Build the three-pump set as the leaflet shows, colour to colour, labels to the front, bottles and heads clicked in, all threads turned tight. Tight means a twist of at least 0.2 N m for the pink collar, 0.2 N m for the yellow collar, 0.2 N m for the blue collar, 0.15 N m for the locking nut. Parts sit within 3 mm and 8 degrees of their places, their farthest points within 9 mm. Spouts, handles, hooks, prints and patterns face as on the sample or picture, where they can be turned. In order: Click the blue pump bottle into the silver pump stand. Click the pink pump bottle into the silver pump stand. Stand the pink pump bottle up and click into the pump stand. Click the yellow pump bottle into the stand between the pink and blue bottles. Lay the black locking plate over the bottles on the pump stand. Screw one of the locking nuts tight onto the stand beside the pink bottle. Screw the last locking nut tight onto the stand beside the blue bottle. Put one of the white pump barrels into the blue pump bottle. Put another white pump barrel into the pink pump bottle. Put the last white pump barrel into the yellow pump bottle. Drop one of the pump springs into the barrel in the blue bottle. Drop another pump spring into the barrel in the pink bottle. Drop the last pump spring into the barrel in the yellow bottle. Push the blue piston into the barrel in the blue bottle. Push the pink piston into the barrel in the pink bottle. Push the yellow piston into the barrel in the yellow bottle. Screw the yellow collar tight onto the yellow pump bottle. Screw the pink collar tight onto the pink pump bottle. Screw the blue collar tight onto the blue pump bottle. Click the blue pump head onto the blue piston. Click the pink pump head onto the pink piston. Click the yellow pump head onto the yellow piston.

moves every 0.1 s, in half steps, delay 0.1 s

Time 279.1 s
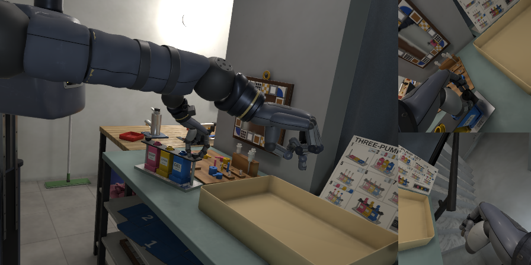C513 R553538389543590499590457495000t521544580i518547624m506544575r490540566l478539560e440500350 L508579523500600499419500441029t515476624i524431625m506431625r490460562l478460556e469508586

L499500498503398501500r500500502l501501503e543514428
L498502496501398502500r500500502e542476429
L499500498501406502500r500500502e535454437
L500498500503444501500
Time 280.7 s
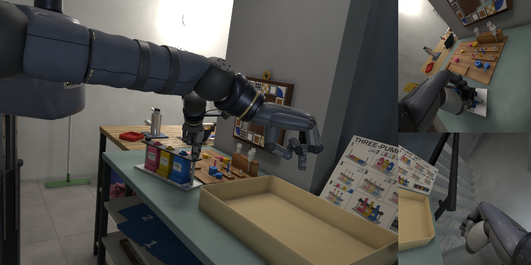C513 R553538389543590499590457495000t521544580i518547624m506544575r490540566l478539560e440500350 L508580523500600500489501401021t515471624i524435625m506436625r490460565l479461559e481501566

L501500502498598501500t500496499m500503499r500500497
L501498502500600500500t500495499m500504499r500500497l501500497
L500500500500602500500t500493498i500503499r500500497
L500500500500602500500t500491498m500504499r500500497l500500498e451478571
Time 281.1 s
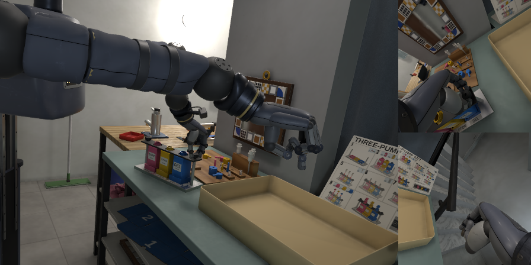C513 R553538389543590499590457496000t521544580i518547624m506544575r490540566l478539560e440500350 L508580523500600500426500433019t516470624i523435625m506437625r490460562l479461556e476497575

L499500498500600500500t500490497i500504499m500505498r500500497l500500498e441494578
L499500498500600500500l500500498e431516584
L499500498498602501500r500499498l500499498e425522580
L499500498497600499500t500490497
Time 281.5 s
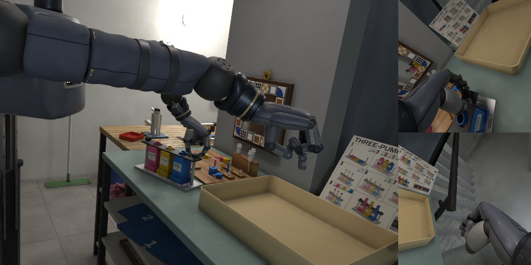C513 R553538389543590499590457496000t521544580i518547624m506544575r490540566l478539560e440500350 L507580523499600501400499503017t516469624i524436625m506437625r490460559l479461553e464496592

L499500498497590499500t500488497i499505499m500507498r500499498l500499499
L498500496500580500500
L500498496500566500500
L501498497497538499500r499499499l500499499
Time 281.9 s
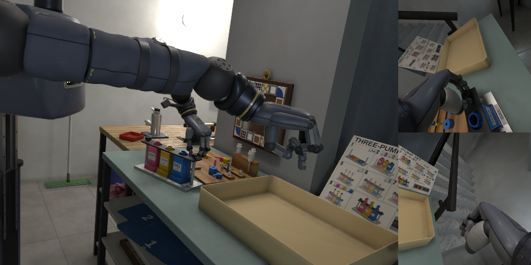C513 R553538389543590499590457496000t521544580i518547624m506544575r490540566l478539560e440500350 L508580523500600501422499562017t516469624i523437625m506437625r491459557l479460552e455494600

hold
hold
Lt500487496r500498500
Lt500492498i500503500m500504499r500499500
L498500496500498500500t500498500i500501500m500501500r500501500
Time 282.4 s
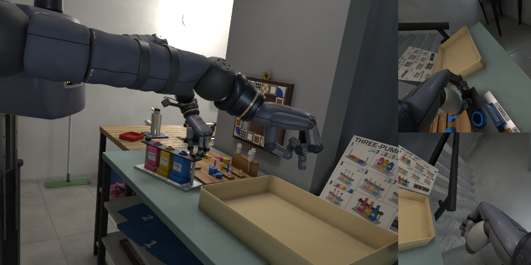C513 R553538389543590499590457496000t521544580i518547624m506544575r490540566l478539560e440500350 L508580523500600500428500570017t516470624i523437625m506438625r490457556l478459551e455490599

L498500496501486502500t500501500i500499500m500499500r500501500e497522506
L498502496501456502500t500502500i500497500m500497500e489560517
L499502498502430499500t500503500i500496500m500496500e492580515
L501500502502412499500t501503500m500496500
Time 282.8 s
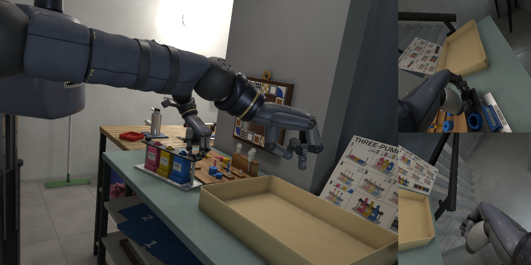C513 R553538389543590499590457496000t521544580i518547624m506544575r490540566l478539560e440500350 L507580522499600500415499553022t515473624i523435625m506435625r490458556l478459551e454496601

L501498502501402497500
L502498499501396497500m500497500r500501502l500501501
L502498499502396499500t500501500i500499500r500501504l500501504e566528436
L502500499502396499500i500498500l500501503e569518425
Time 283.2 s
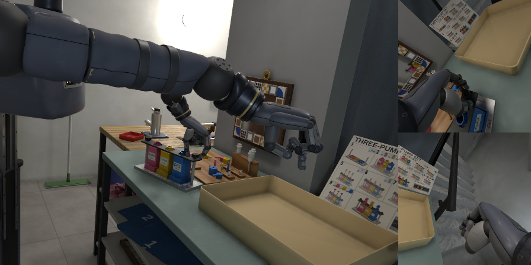C513 R553538389543590499590457496000t521544580i518547624m506544575r490540566l478539560e440500350 L507580523499600500401499484028t515475624i523433625m506431625r490459557l478459552e460507595

L500500500502396499500r500501506l501501505e565514421
L501500502502396499500l500500503
L500498500502396499500r500500504l500500503e547510426
L500500500503396501500r500500502e546476424
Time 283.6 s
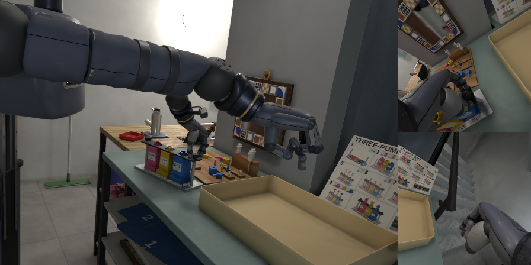C513 R553538389543590499590457496000t521544580i518547624m506544575r490540566l478539560e440500350 L508580523500600499441499420030t515476624i523431625m506430625r490460564l478460557e473511580

L500498500503398501500r500500502l501500501e540452429
L500498500502428499500l501500501e526456450
L500496500500468500500
Ll500501501
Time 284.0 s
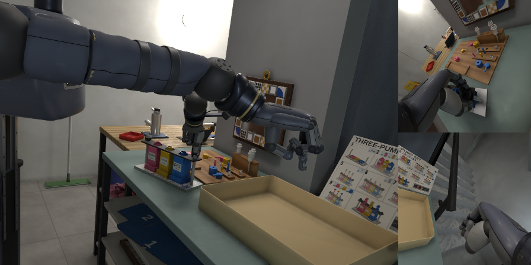C513 R553539389543590499590457496000t521544580i518547624m506544575r490540566l478539560e440500350 L508580522500600500497500400030t515476624i523431625m506430625r490460566l479460559e481504566

hold
hold
hold
L502500499500502500500t500495500i500504500m500505500
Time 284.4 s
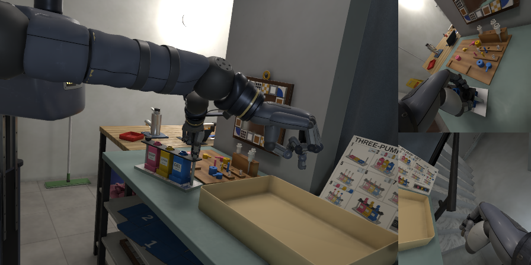C513 R553538389543590499590457496000t521544580i518547624m506544575r490540566l478539560e440500350 L508579523500600500498500400030t515476624i523431625m506430625r490460566l478461559e481504566

L503500501500504500500
L501500502500506500500t500495500i500504500m500506500
L498500501500512500500t499500500i500499500m500501500
L500500500500546500500t500495499i500501500m500502499r500499499
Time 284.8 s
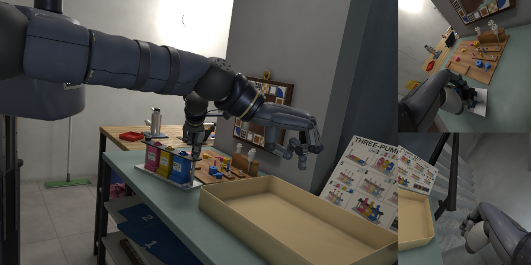C513 R553538389543590499590457496000t521544580i518547624m506544575r490540566l478539560e440500350 L508580523500600500495500400021t516472625i523435625m506436626r490460566l478461559e481504566

L501500502500582500500t500489497i500504499m500504498r500500497l501499498
L498500501500598500500t501486496i499506499m500506498e478470543
L499500503500600500500m500506498r500500497l501499497
L499500503500602500500t500487497i499505499m500507498r500500497e461470563
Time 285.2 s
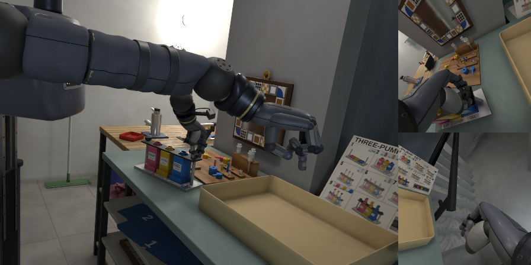C513 R553538389543590499590457495000t521544580i518547624m506544575r490540566l478539560e440500350 L508580523499600500439500420017t517469624i523437625m506436625r490460563l479460557e478500572

L501500502499602498500t499487496r500500497l500500498
L501500502497602499500t498487496r500500497l500500498
L501500502498602501500t498488496i500504499r500500497l500500498e427508585
L501500502500602500500t498489497i500503499m500505498l500499498e425520577
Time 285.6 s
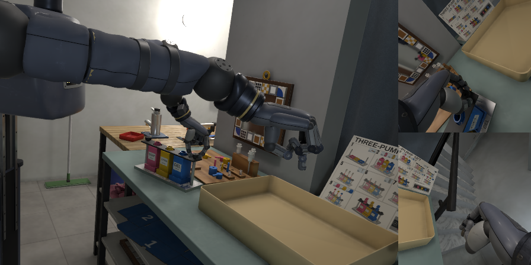C513 R553538389543590499590457496000t521544580i518547624m506544575r490540566l478539560e440500350 L508580523499600500401499484017t517469624i523437625m506437625r490460560l479460555e468495587

L501500502499600498500r500499498l500499498
L501500502498590501500t497490497l500499498
L500500500498580501500r500499498l500499498e485456506
L502500499497564499500r499499499
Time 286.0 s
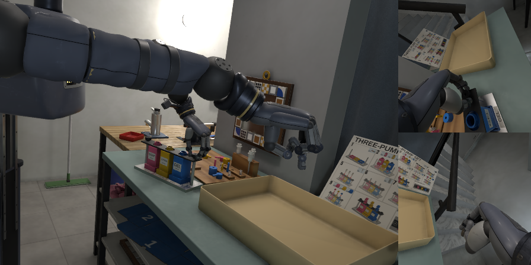C513 R553538389543590499590457496000t521544580i518547624m506544575r490540566l478539560e440500350 L507580523499600501415499552017t516469624i524437625m507436625r490459558l478459552e455495599

L504498500497534499500t499490497
Lt499489497r500498499
Lt499488497
hold
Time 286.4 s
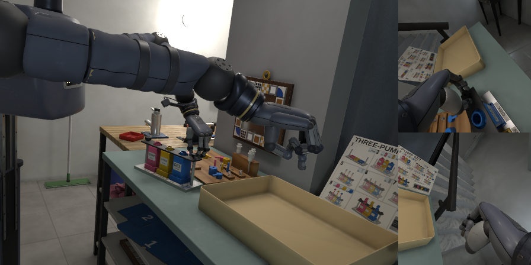C513 R553538389543590499590457496000t521544580i518547624m506544575r490540566l478539560e440500350 L507580523500600500429500570017t516470624i524438625m507437625r490458556l478458551e456488598

Lt499493498i500502499m500504499
L503500501500496500500t500499500i500501500m500501500r500501500
L502500499500484500500t500501500i500499500m500499500e490536515
L499502498501454502500t500502500i500497500m500497500e483572524
L501502502501428502500t500502499i500495500m500496500e492582515
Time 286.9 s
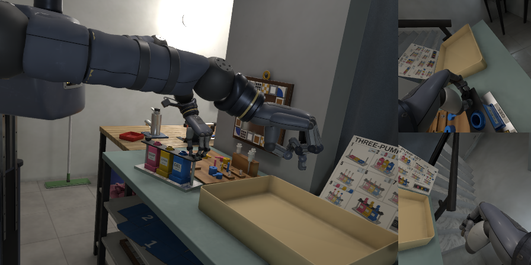C513 R553538389543590499590457496000t521544580i518547624m506544575r490540566l478539560e440500350 L508580523500600500422500563020t516472625i524437625m507436625r490458556l478458551e455491599

L502500504502410499500t500503500m500496500
L500498500501402497500t500503500m500497500r500501502l500501501
L500498496501398497500i500499500m500497500r500502503l500502504e561524448
L501500497502398499500t500501500i500498501r500501506l500501503
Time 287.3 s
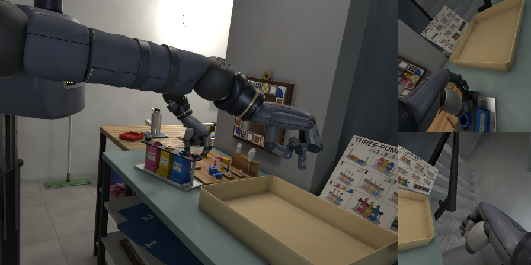C513 R553538389543590499590457496000t521544580i518547624m506544575r490540566l478539560e440500350 L508580523500600500400500500028t516475624i524433625m507431625r490459557l478459552e457505598

L502500499502398499500r500501504l501501506e570514423
L500500500501398502500l501501504e564512419
L500500500503396501500r500500502l501501504
L497502499503396501500l500500502e545520427
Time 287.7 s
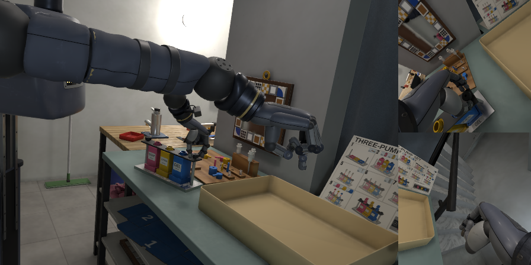C513 R553538389543590499590457496000t521544580i518547624m506544575r490540566l478539560e440500350 L508580523500600499428500431030t516475624i524431626m507430625r491460562l479461558e471509583

L496502497501398502500r500500502e542486429
L499500498501402502500r500500502l500500501e537456433
L500498500503432501500e523464454
Re500504500 L500496500502472499500r499500502
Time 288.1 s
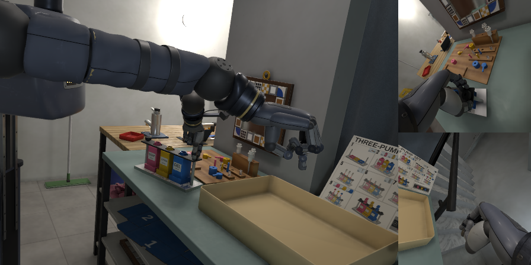C513 R553538389543590499590457495000t521544580i518547624m506544575r490540566l478539560e440500350 L508580523500600500492500400030t516476624i524431626m507430625r491460565l479461560e480507569

L498500501e503492496
Lr500500501e500494500
hold
hold
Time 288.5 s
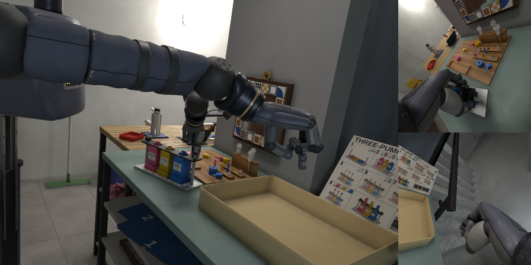C513 R553538389543590499590457496000t521544580i518547624m506544575r490540566l478539560e440501350 L508579523500600500498500400030t516476624i524431626m507430625r490460566l479461560e481505566

hold
hold
hold
L499500503
hold
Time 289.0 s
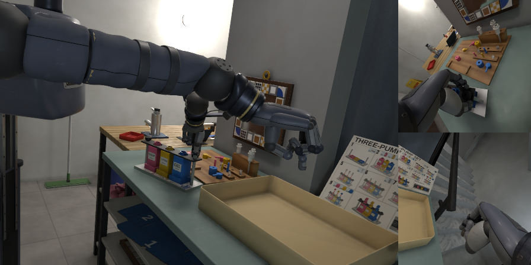C513 R553538389543590499590457496000t521544580i518547624m506544575r490540566l478539560e440500350 L508580523500600501498501400030t516476624i524431626m507430625r490460566l479461560e481505566

hold
hold
L500498500498502501500t499495500i500506500m500505500
L499498498498504501500e503486496
L499498498500506500500i500505500m500505500e503480494
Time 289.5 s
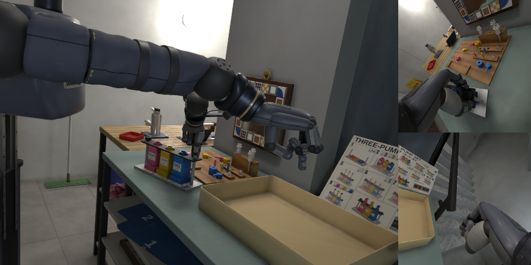C513 R553538389543590499590457496000t521544580i518547624m506544575r490540566l478539560e440500350 L508580523500600500498500400030t515475624i524431626m507430625r490460566l479461560e481505567

L498498501502512499500t500499499i500502499m500501499e502478495
L498500501500544500500t501495499i499503499m500502499r500500499l500500499
L500500500500580500500t501489497i499505498m499504498r500500497l501500497
L498498501500598500500t501487496i499506498m499505498
